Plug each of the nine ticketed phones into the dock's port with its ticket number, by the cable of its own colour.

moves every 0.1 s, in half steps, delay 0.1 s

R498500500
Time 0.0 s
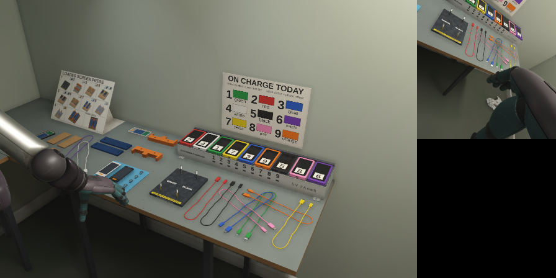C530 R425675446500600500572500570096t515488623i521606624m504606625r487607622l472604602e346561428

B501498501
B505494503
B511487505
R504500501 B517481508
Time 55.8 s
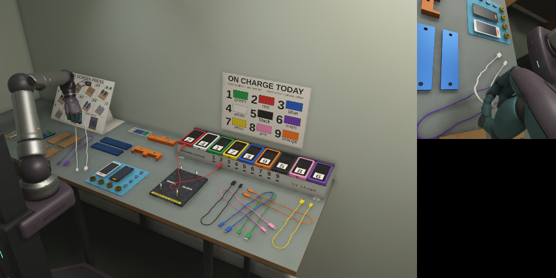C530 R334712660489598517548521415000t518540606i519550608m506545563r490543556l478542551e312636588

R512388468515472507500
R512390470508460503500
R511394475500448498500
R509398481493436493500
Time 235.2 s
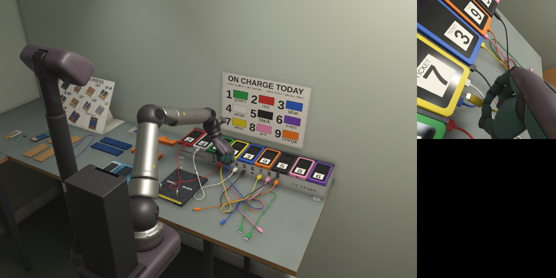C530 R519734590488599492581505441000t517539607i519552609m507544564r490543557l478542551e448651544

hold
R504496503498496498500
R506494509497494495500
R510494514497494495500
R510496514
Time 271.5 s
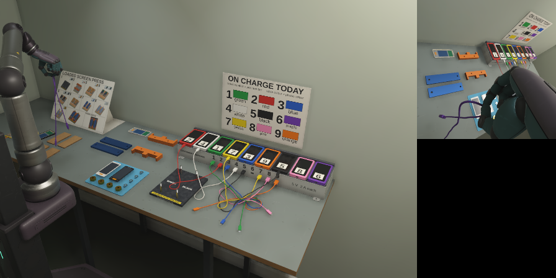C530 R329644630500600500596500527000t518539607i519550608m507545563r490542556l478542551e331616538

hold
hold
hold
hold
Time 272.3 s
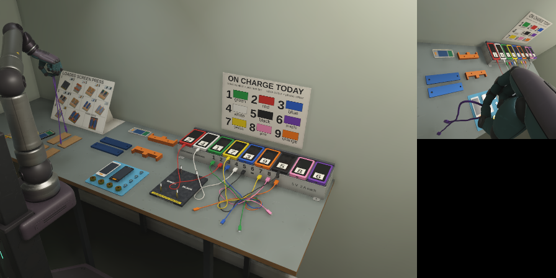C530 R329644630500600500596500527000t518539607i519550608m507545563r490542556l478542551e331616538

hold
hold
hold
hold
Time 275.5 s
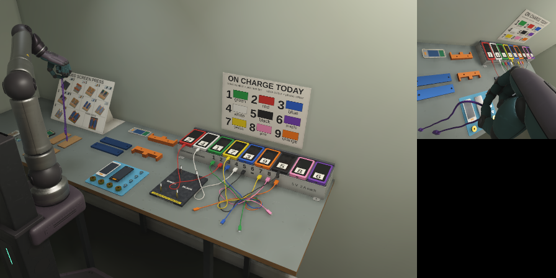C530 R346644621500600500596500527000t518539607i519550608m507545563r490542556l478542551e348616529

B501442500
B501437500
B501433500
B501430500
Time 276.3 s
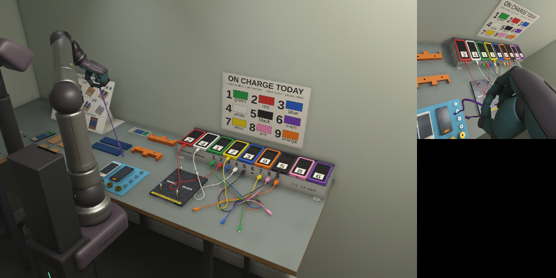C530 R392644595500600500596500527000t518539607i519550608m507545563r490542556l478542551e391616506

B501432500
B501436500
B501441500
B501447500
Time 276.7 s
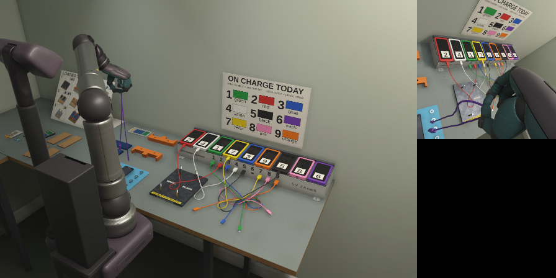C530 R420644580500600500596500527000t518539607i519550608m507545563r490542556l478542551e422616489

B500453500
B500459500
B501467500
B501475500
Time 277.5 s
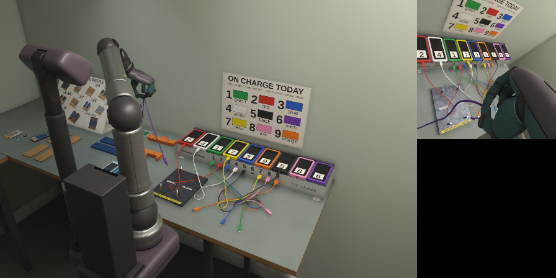C530 R439644569500600500596500527000t518539607i519550608m507545563r490542556l478542551e441616478

hold
hold
hold
hold
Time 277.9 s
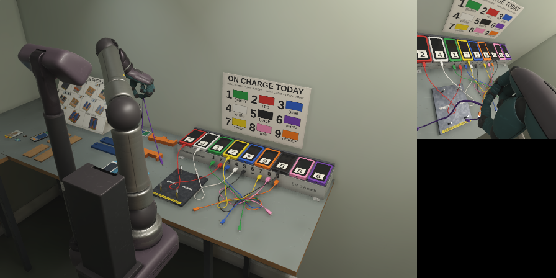C530 R439644569500600500596500527000t518539607i519550608m507545563r490542556l478542551e441616478

hold
hold
hold
hold
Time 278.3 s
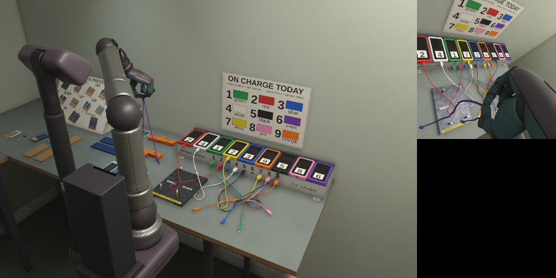C530 R439644569500600500596500527000t518539607i519550608m507545563r490542556l478542551e441616478

hold
hold
hold
hold
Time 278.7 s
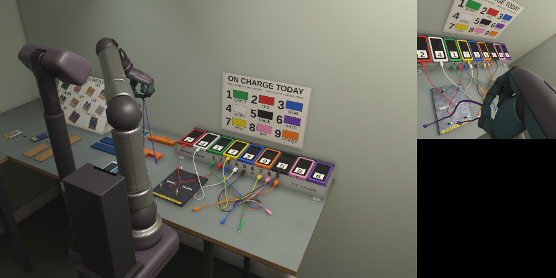C530 R439644569500600500596500527000t518539607i519550608m507545563r490542556l478542551e441616478

hold
hold
hold
hold
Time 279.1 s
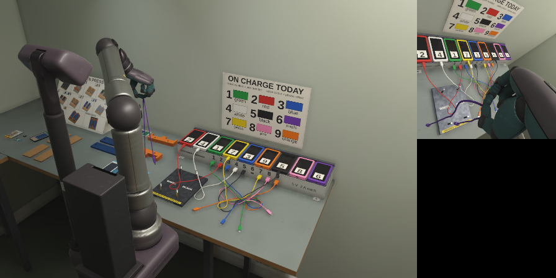C530 R439644569500600500596500527000t518539607i519550608m507545563r490542556l478542551e441616478

hold
hold
hold
hold
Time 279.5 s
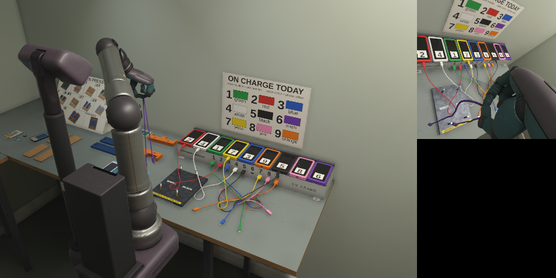C530 R439644569500600500596500527000t518539607i519550608m507545563r490542556l478542551e441616478

hold
hold
hold
hold
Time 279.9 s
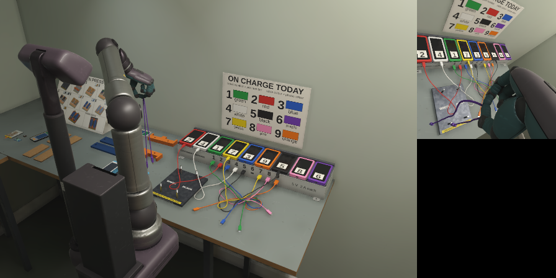C530 R439644569500600500596500527000t518539607i519550608m507545563r490542556l478542551e441616478

hold
hold
hold
hold
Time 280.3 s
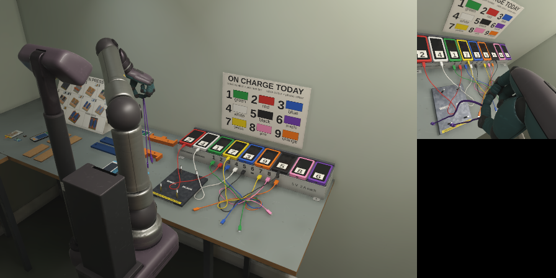C530 R439644569500600500596500527000t518539607i519550608m507545563r490542556l478542551e441616478

hold
hold
hold
hold
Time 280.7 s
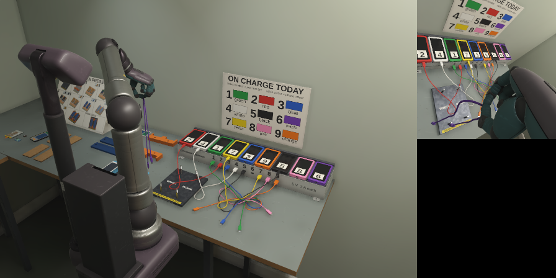C530 R439644569500600500596500527000t518539607i519550608m507545563r490542556l478542551e441616478

hold
hold
hold
hold
hold
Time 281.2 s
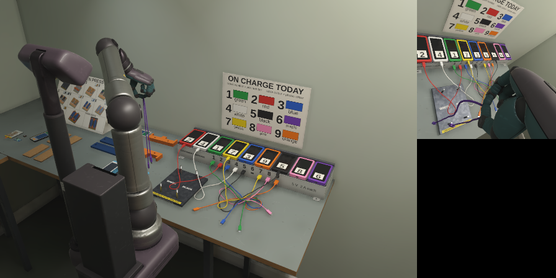C530 R439644569500600500596500527000t518539607i519550608m507545563r490542556l478542551e441616478

hold
Re508500503
hold
hold
hold
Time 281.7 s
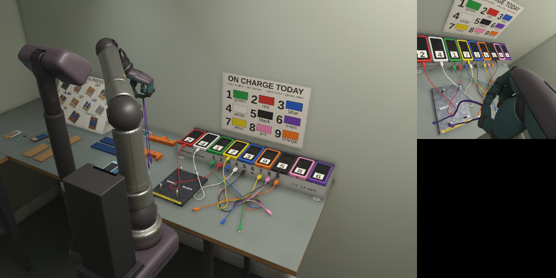C530 R439644569500600500596500527000t518539607i519550608m507545563r490542556l478542551e442616479

Re509500504
hold
hold
hold
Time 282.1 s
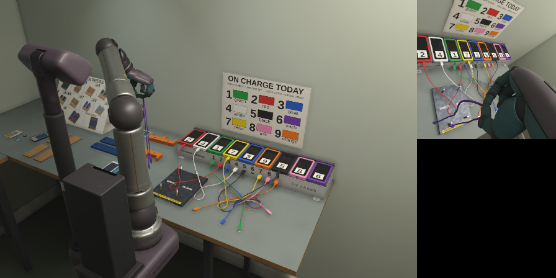C530 R439644570500600500596500527000t518539607i519550608m507545563r490542556l478542551e443616479

Re509500504
hold
hold
hold
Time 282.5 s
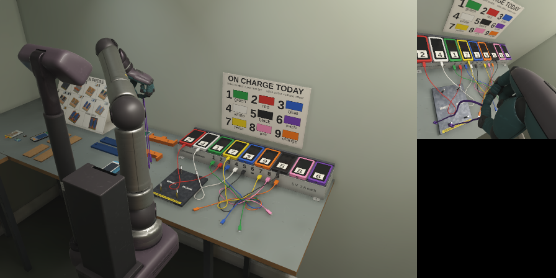C530 R439644570500600500596500527000t518539607i519550608m507545563r490542556l478542551e444616479

Re511500506
hold
hold
Re515502507
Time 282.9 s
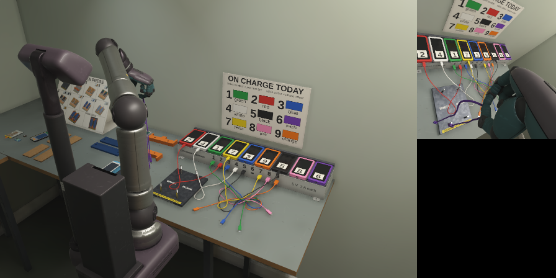C530 R439644570500600500596500527000t518539607i519550608m507545563r490542556l478542551e445616480

hold
R500498498e521502510
Re521500510
Re526502515
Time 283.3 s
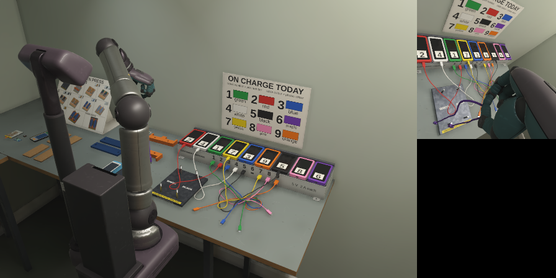C530 R439644570500600500596500527000t518539607i519550608m507545563r490542556l478542551e448617481

Re530504516
Re535506521
R507500495e538506517
R520498491500498500500e523502494
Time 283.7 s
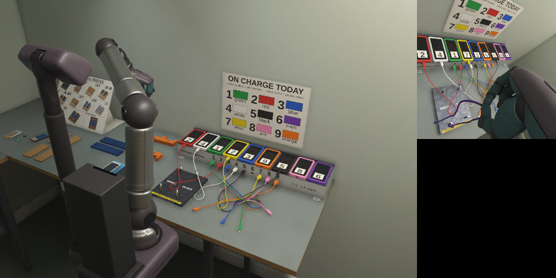C530 R439644570500600500596500527000t518539607i519550608m507545563r490542556l478542551e454617484

R535498486500496500500e504498468
R542498481500496500500e498496457
R544500482500494500500
R550502483500494500500
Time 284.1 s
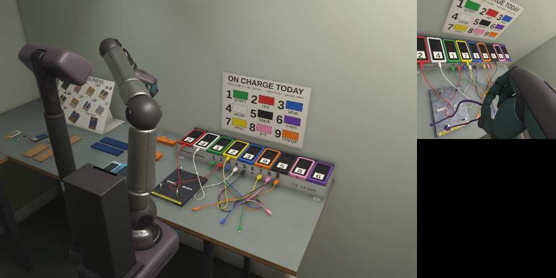C530 R443644568500600500596500529000t518539607i519550608m507545563r490542556l478542551e454617480

R565500477500492500500e578514486
R581498470500492500500
R597498461500490500500
R608500455500488500500e611538461
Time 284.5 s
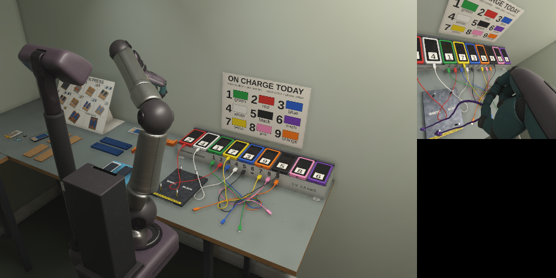C530 R453644565499600500594501533000t518539607i519550608m507545563r490542556l478542551e466619477

R617500450500486500500e587536436
R620502445500486498500e554530414
R619502440500488498500e530526402
R615502436500488498500e533532408
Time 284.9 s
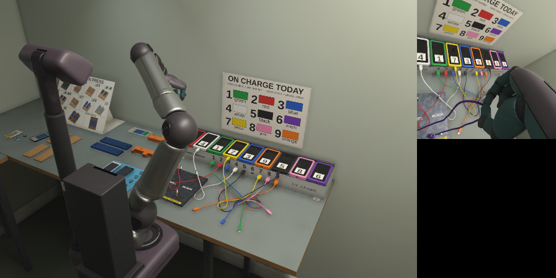C530 R475645556499600500591500541000t518539607i519550608m507545563r490542556l478542551e483626464

R612504433500490500500t504524482i505481484e536538413
R609508428500490500500e532542414
R605508424500492500500i505480483e531546416
R602510417500492500500e535554421
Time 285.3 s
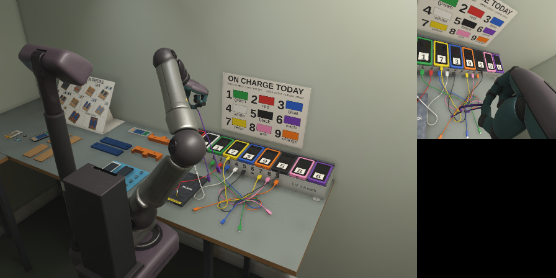C530 R492645546499600500589500546000t518540608i519549607m507545562r490542556l478542551e487631453

R599510414500492500500
R597512412500492498500
R594514409498494498500
R592514407498494500500
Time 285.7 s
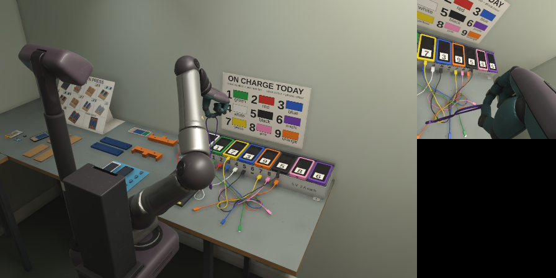C530 R511648530500600501586500551000t518540608i519549608m507545562r490542556l478542551e494643436

R590514405498494500500e521566439
R589514402500494500500e519566442
R587516402e514566446
R587516402500496500500
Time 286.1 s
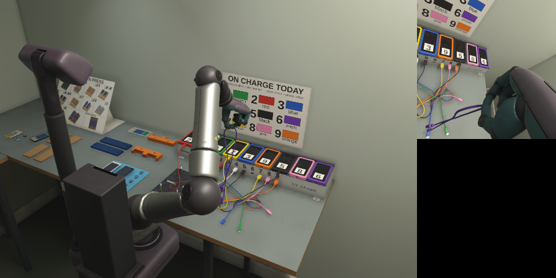C530 R527650513500600500584500554000t518540608i519549608m507545562r490542556l478542551e497655426

R585516404498494500500
R587516404
R585516404500494498500e502548466
R584516406500496498500e505546472
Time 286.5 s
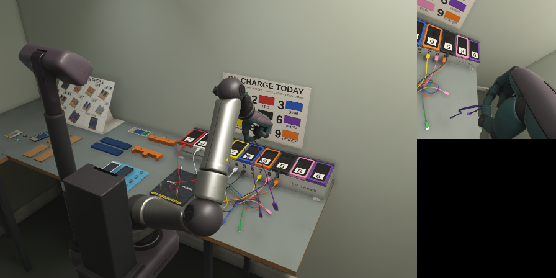C530 R541653497499600500583501556000t518540608i519549608m507545562r490542556l478542551e497663419

R577514412500496500500e506540479
R567512423498496500500e504528487
R554510437
R546508447
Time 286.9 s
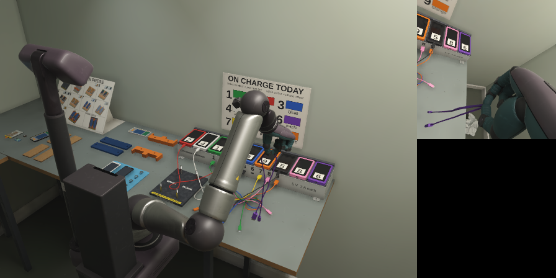C530 R553655483499600500581500558000t518540608i519549608m507545562r490542556l478542551e498668416

R538506458500498498500
R530504467e493500493
R523504476500498500500e489492494
R513502484e485488493
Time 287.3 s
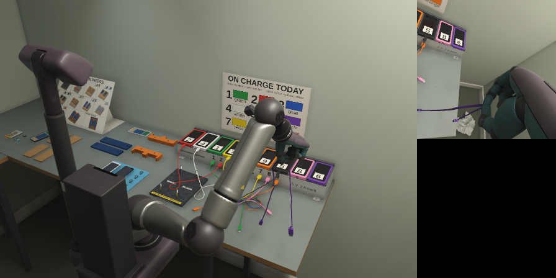C530 R561657475500600500580500560000t518540608i519549608m507545562r490542556l478542551e498670415

R505500493
hold
hold
R498498502
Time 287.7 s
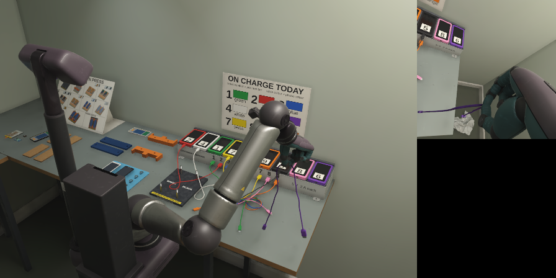C530 R563657473499600500580500560000t518540608i519549608m507545562r490542556l478542551e496669414

hold
hold
hold
R496498501
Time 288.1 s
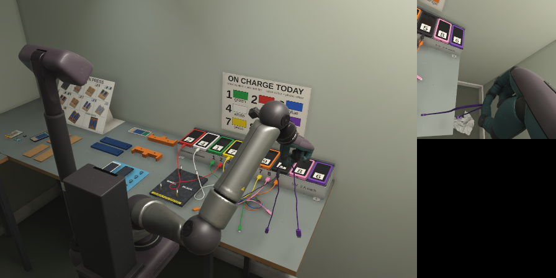C530 R563657473500600500580500560000t518540608i519549608m507545562r490542556l478542551e496669414

R493498505
hold
R493498505
hold
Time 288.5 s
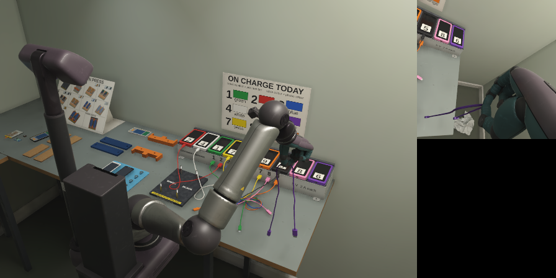C530 R562657473500600500580500560000t518540608i519549608m507545562r490542556l478542551e496668414

hold
hold
hold
hold
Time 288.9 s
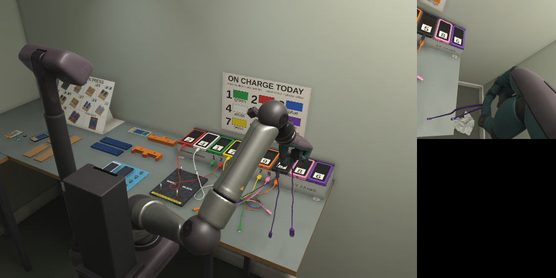C530 R562657473500600500580500560000t518540608i519549608m507545562r490542556l478542551e496668414

hold
hold
hold
hold
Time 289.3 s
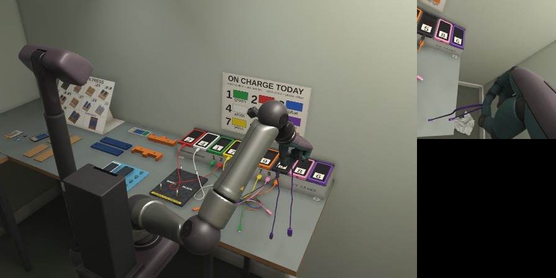C530 R562657473500600500580500560000t518540608i519549608m507545562r490542556l478542551e496668414

hold
hold
hold
hold
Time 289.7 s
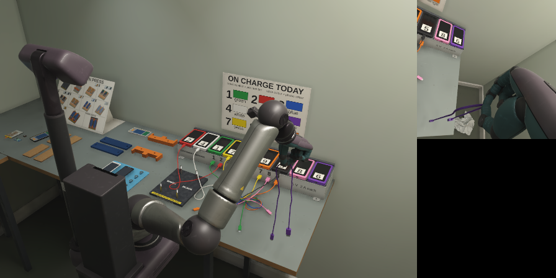C530 R562657473500600500580500560000t518540608i519549608m507545562r490542556l478542551e496668414

hold
hold
hold
hold
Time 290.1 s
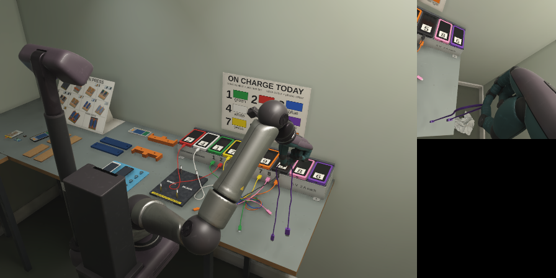C530 R562657473500600500580500560000t518540608i519549608m507545562r490542556l478542551e496668414

hold
hold
hold
hold
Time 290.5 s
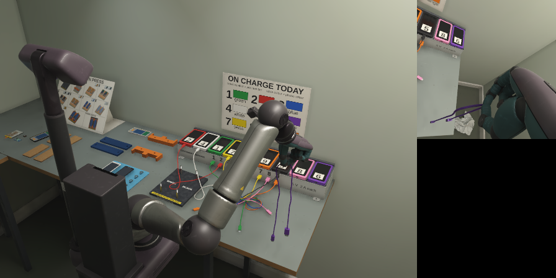C530 R562657473500600500580500560000t518540608i519549608m507545562r490542556l478542551e496668414

hold
hold
R499530504
R501562506
R506592513500498500500e501562472
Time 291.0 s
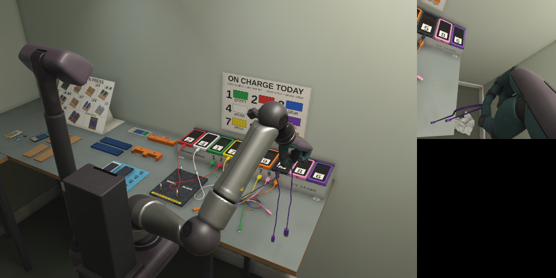C530 R562661474500600500580500560000t518540608i519549608m507545562r490542556l478542551e496671412

R511602520e507568475
R519600540e516560489
R528590556e524546502
R534582571e534536516
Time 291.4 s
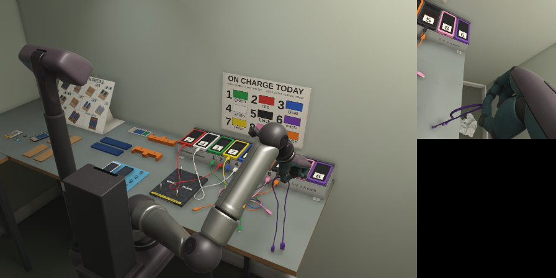C530 R565678479499600500580500561000t518541607i519549608m507545562r490542556l478542551e498681410

R539576578t504523483e540530526
R538574580e541528530
R539574578e541528532
R539576576t502511493i502492494m500500501e541530534
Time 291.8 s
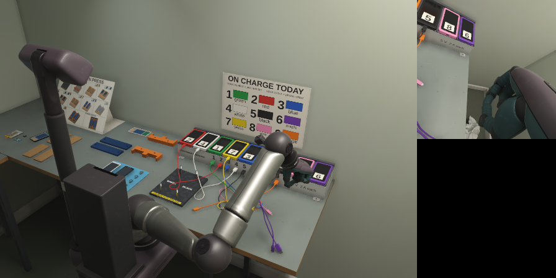C530 R572691492499600500580501561000t517542607i519550608m507545562r490542556l478542551e505686415

R539578576500500498500m500499503r500500502l500499502e540530536
R537578576t502512492i502491493m500500501r500500501l500500501e540532538
R537578576t503515490i503488491m500501497r500501498l500501498e538530539
R535580574t502511492i502491493m500500497l500501498e537532541
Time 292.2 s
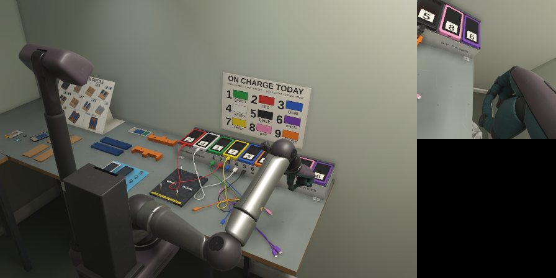C530 R579705505499600500580500561000t517542606i519550607m507545563r490543557l478542551e512690421

R538580572t501506495i501496496m500501497l500501498e537530545
R536582572t501500498i501501499m500501498r499501498l500501498e536532547
R536582572t500499499m500500501r499500500l501500500e536536549
R536582570i500501500m500499504r500499503l501498503e533534551
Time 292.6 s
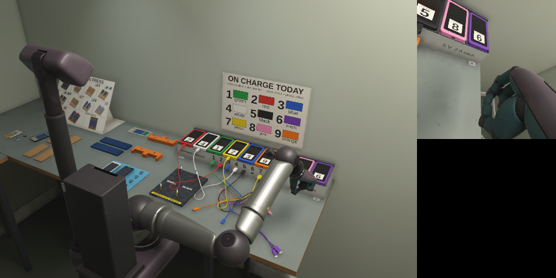C530 R586719517499600500579501561000t517540606i520552606m507546560r490544554l478543549e518696430

R536584570m500498505r500498504l501498504e533536555
R535584567m500499505r500499504l501499504e530538556
R533582567t502509495i502492496r500499503l501499503e527538554
R528574558t503517489i504485490r500500501l500500501e522532549
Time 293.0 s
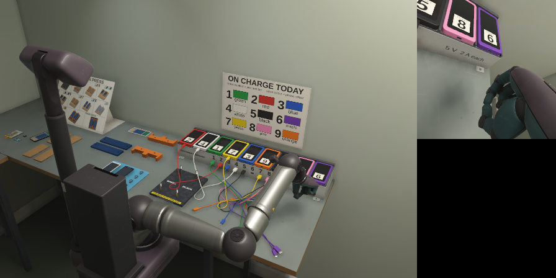C530 R592733529499600500579501561000t517541605i522552606m507544567r490542559l479541554e524702439

R524562547t503518487i501485488m500500497r500501498l500501498e517528542
R518552536t502513491i499491494r500501497l500501498e512524533
R515542531t503508494i501493495l500501498e511520530
R513540529t503503497i502497498m500500497r500501498l500501498e509520528
